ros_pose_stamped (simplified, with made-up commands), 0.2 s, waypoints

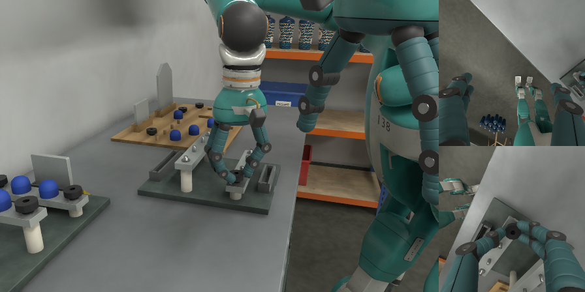R 467 -60 915, 0 -1 -100, 100 -8 0, 18, tips 0 -18 145, 12 16 146, -12 17 146. L 508 232 1076, 0 0 -100, 0 -100 0, 126, tips 0 75 145, 12 -74 147, -12 -74 147. Base. Camera 736 434 1180, -40 -84 -36, -91 42 2
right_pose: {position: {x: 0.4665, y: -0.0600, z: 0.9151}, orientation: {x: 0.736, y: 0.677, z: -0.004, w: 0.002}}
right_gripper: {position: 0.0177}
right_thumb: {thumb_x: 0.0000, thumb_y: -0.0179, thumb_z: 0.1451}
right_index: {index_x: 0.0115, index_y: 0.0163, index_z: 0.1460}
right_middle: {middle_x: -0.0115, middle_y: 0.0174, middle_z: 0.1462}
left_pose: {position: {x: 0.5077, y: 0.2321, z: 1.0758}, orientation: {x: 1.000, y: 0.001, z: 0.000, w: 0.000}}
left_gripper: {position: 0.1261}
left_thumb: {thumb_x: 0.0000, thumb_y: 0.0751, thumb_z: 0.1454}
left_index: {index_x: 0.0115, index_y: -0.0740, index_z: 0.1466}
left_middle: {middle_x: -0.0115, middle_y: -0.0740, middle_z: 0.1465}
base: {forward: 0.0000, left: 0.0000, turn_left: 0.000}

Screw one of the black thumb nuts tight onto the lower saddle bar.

right_pose: {position: {x: 0.4665, y: -0.0600, z: 0.9151}, orientation: {x: 0.882, y: 0.471, z: -0.004, w: 0.001}}
right_gripper: {position: 0.0039}
right_thumb: {thumb_x: 0.0000, thumb_y: 0.0020, thumb_z: 0.1361}
right_index: {index_x: 0.0115, index_y: 0.0008, index_z: 0.1405}
right_middle: {middle_x: -0.0115, middle_y: 0.0009, middle_z: 0.1403}
left_pose: {position: {x: 0.5075, y: 0.2320, z: 1.0755}, orientation: {x: 1.000, y: 0.001, z: 0.000, w: 0.000}}
base: {forward: 0.0001, left: -0.0001, turn_left: 0.000}
